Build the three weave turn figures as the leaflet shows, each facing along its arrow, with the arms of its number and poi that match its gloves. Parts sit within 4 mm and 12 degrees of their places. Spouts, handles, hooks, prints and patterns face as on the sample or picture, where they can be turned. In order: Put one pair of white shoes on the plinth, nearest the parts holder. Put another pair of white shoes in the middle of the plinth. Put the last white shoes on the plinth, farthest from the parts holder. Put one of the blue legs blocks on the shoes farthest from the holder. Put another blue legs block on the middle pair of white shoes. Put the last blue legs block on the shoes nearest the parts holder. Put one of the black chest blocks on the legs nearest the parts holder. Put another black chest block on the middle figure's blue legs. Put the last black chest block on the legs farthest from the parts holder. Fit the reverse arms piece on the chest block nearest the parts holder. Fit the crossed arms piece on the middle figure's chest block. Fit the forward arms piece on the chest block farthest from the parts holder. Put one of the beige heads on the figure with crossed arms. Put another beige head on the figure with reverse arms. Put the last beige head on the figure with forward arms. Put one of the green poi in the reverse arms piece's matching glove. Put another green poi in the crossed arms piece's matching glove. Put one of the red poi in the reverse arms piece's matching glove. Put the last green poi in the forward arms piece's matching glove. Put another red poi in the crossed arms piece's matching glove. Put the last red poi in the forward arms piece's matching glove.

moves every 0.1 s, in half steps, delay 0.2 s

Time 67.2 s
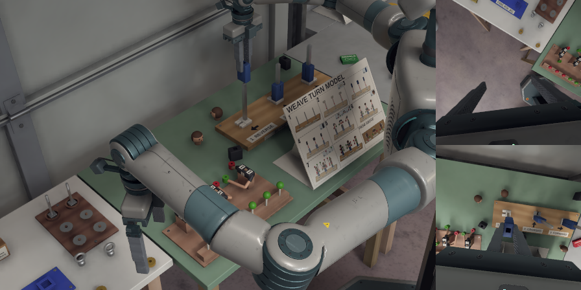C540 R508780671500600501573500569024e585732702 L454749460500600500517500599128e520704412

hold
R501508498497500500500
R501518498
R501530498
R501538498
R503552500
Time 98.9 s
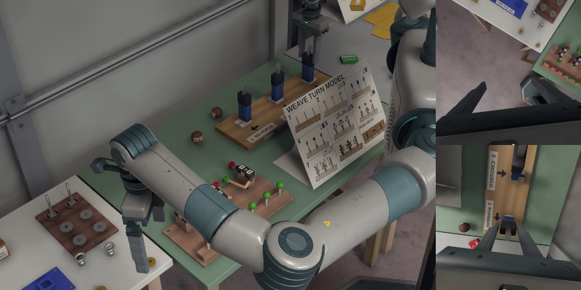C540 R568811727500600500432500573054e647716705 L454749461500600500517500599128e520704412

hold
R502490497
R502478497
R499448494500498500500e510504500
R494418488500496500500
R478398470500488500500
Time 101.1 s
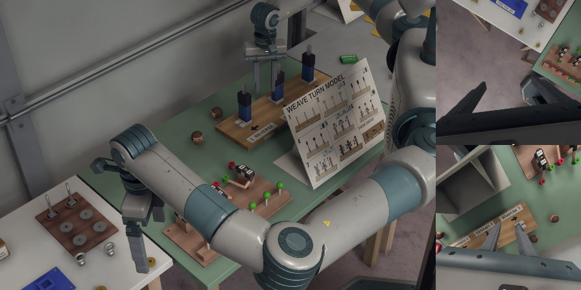C540 R522796651500600501401500486041e585723703 L454749460500600500517500599128e520704412

R451562320499444502500e340544408
R454562323499444502500
R459562330499446502500
R465560352499454502500
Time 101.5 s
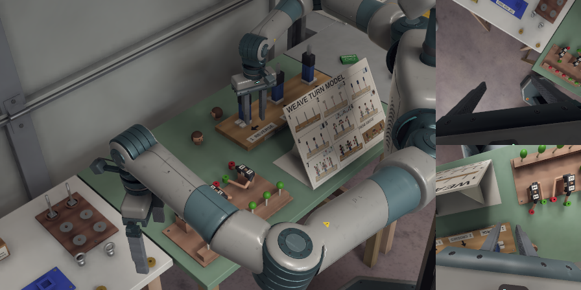C540 R513806623500600501410500457041e559729690 L453749460500600500517500599128e520704412

R475558380500462500500
R482548419499476502500
R492540453499484502500
R497526478
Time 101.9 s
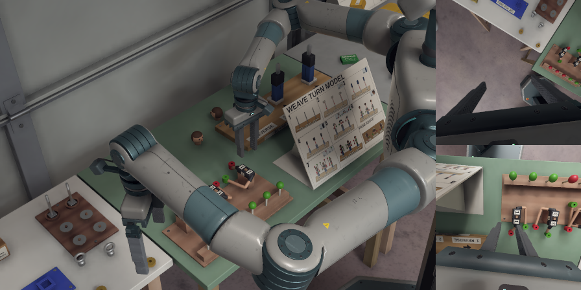C540 R507815601500600501424501436041e543736675 L453750460500600500517500599128e520704412

R501516493
hold
hold
hold
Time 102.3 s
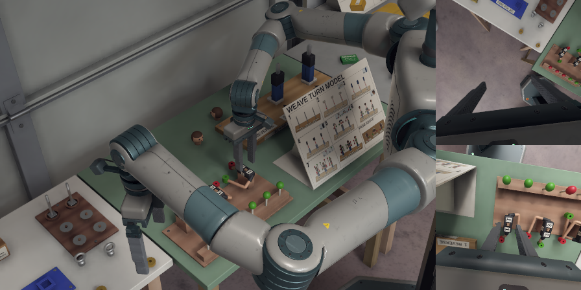C540 R506820596500600501427500432041e541739672 L454749460500600500517500599128e520704412

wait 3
R502498504
hold
R502498504
hold
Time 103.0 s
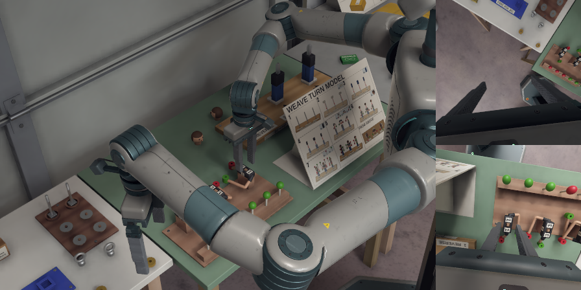C540 R506820597499600500427500432041e542739673 L454749460500600500517500599128e520704412

hold
R503512502498500499500
R505524504
R505536504
R503538502
R502532501
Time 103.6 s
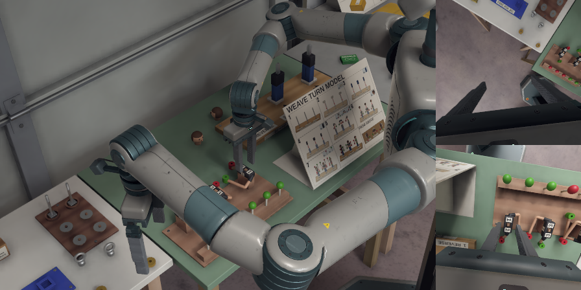C540 R506822597500600500427500432041e542741673 L454749460500600500517500599128e520704412

R502524501
hold
hold
hold
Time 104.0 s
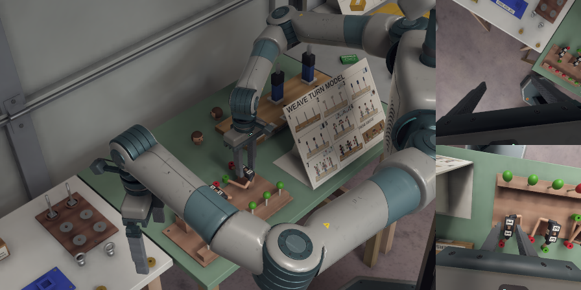C540 R506827597500600500427500432041e543743672 L453749460500600500517500599128e520704412

R502500501500500500476
hold
hold
hold
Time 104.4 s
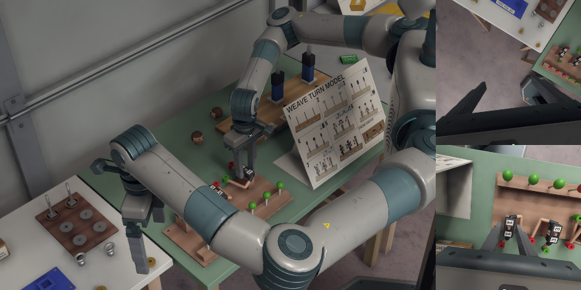C540 R506828597500600500427500432027e543743672 L454749460500600500517500599128e520704412

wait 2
R503496502
R503490502
R504474501
R504456501
R503432502
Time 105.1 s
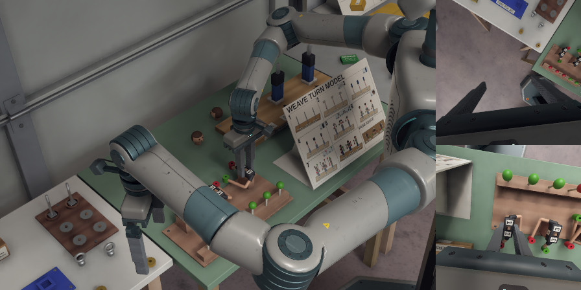C540 R506827597500600500427500432026e543743672 L453750460500600500517500599128e520704412

R502412504500502500500e494446508
R501396511500512500500
R503388522500526500500
R505384542500552500500
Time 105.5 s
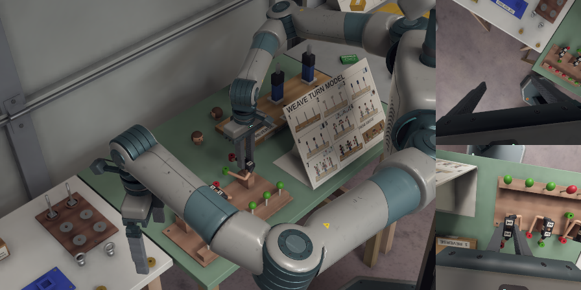C540 R506817597500600500426500432026e542739673 L454749460500600500517500599128e520704411

R506384563500578500500
R505382586500606500500
R506386602498624499500e567442564
R507396613498636499500e574444564 Le496500505
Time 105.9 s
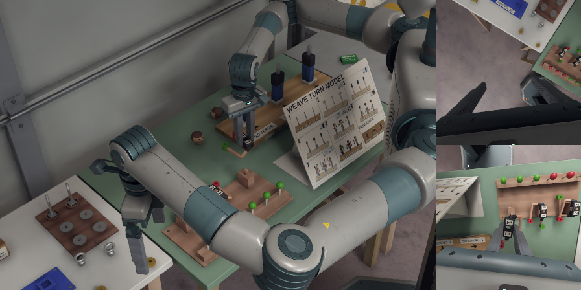C540 R506797606500600500407500463026e547726681 L453750460500600500517500599128e520704411

R506412617500642500500e577450561
R506434617500644500500
R506456617500644500500
R506476617500644500500
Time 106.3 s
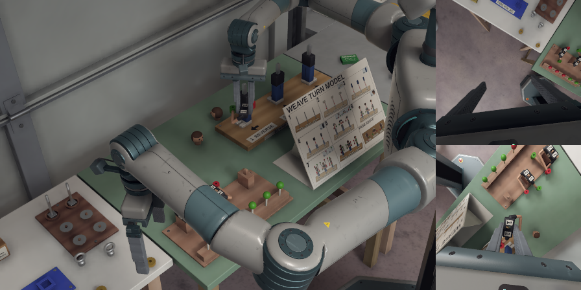C540 R507783623500600499407500536026e560718691 L454749460500600500517500599128e520704411

R505488616500646500500
R506494617500646500500e571498533
R506498617500646500500e566496530
R506498617503644500500e564492528
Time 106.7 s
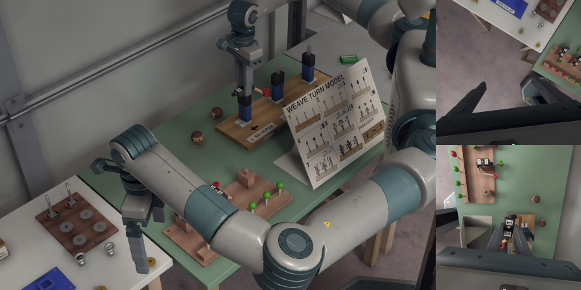C540 R507780641500600499460501592026e572717698 L454749460500600500517500599128e520704412

R506500615503642500500
R505504606503632500500
R505512593502618501500
R505528573502592501500
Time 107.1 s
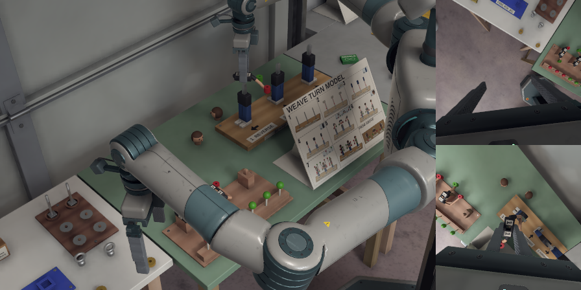C540 R508780659500600500535500594026e582717702 L454749460500600500517500599128e520704412

R504542552502566501500
R503550531500538500500
R503550515
R503540505500508500500
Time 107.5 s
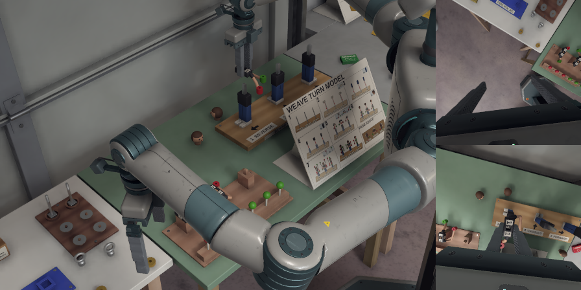C540 R508785669500600500571500571026e587719704 L454749460500600500517500599128e520704412

R503526500
hold
R501504498
hold
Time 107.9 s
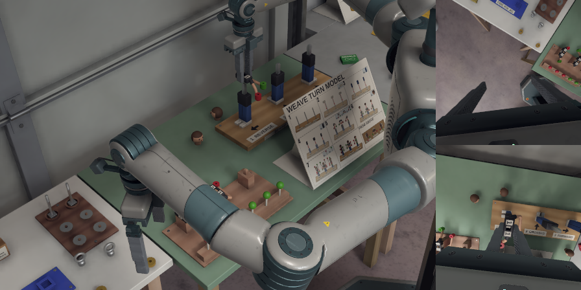C540 R509791670500600500573500568026e587721704 L453749460500600500517500599128e520704412

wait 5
R502496497
hold
hold
hold
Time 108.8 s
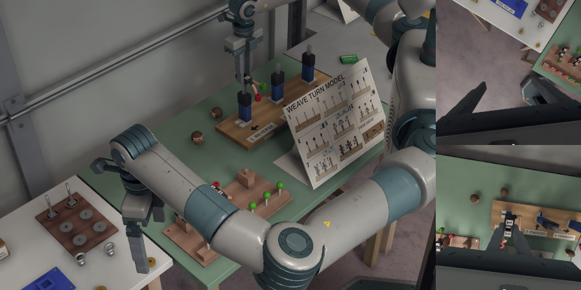C540 R508791670500600500573500568026e587721704 L454749460500600500517500599128e520704412

R502508497
R502516497
R502526497
R501532498
R503540500
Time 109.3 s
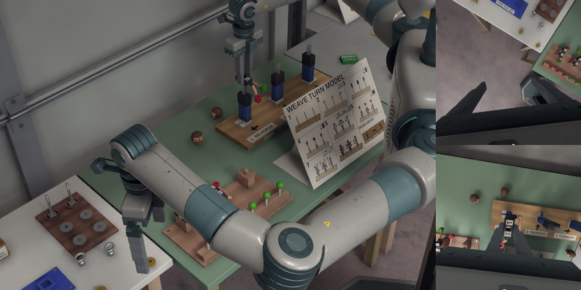C540 R508793670500600500573500568026e587721704 L454749460500600500517500599128e520704412

R503546500
R501546498
R501540498
R501528498
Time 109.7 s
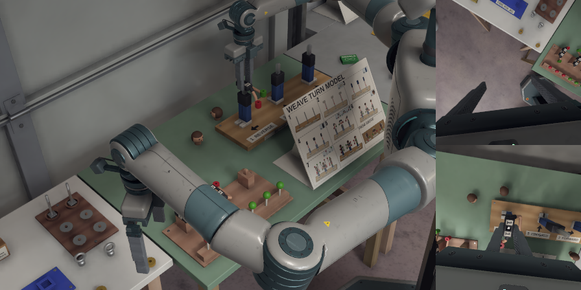C540 R509800670500600500573500568026e587724704 L454749460500600500517500599128e520704412

R501516498502500501512
R501508498
hold
hold
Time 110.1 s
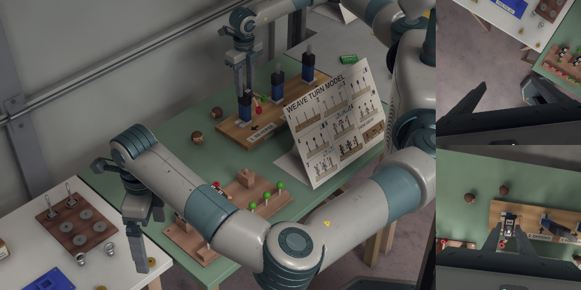C540 R508804670500600501573500568038e586726703 L454749460500600500517500599128e520704412

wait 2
R503490500e496492499
R503476500e497484500
R501448498
R501426496
